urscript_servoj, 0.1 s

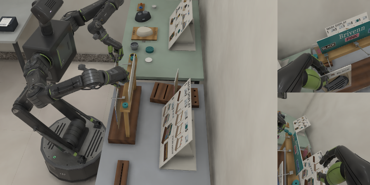R joints 118 55 -88 63 135 -79 -44, 542 -302 470, 17 30 -94, 47 81 34, 20, tips 15 29 125, 24 64 126, 7 64 125, -10 40 66, -22 39 60. L joints 112 37 -91 137 67 -87 122, 389 52 292, 12 -31 -95, -97 -23 -4, 0, tips 15 -39 124, 24 -52 126, 7 -53 125, -10 -42 56, -22 -42 51. Torso joints 387. Base. Camera 943 -1341 1508, -21 68 -71, 96 26 -4
servoj([2.0542, 0.9635, -1.5435, 1.0924, 2.3592, -1.3760, -0.7698]) # right
rq_move(202) # right
set_thumb([0.015, 0.029, 0.125]) # right
set_index([0.024, 0.064, 0.126]) # right
set_middle([0.007, 0.064, 0.125]) # right
set_ring([-0.010, 0.040, 0.066]) # right
set_little([-0.022, 0.039, 0.060]) # right
servoj([1.9541, 0.6444, -1.5950, 2.3884, 1.1747, -1.5148, 2.1216]) # left
rq_move(255) # left
set_thumb([0.015, -0.039, 0.124]) # left
set_index([0.024, -0.052, 0.126]) # left
set_middle([0.007, -0.053, 0.125]) # left
set_ring([-0.010, -0.042, 0.056]) # left
set_little([-0.022, -0.042, 0.051]) # left
set_torso([0.387])
set_base([0.000, 0.000, 0.0000])

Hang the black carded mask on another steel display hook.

rq_move(201) # right
set_little([-0.021, 0.039, 0.059]) # right
servoj([1.9526, 0.6388, -1.6013, 2.3804, 1.1591, -1.5206, 2.1240]) # left
set_thumb([0.017, -0.051, 0.120]) # left
set_index([0.022, -0.046, 0.123]) # left
set_middle([0.006, -0.048, 0.123]) # left
set_little([-0.021, -0.041, 0.052]) # left
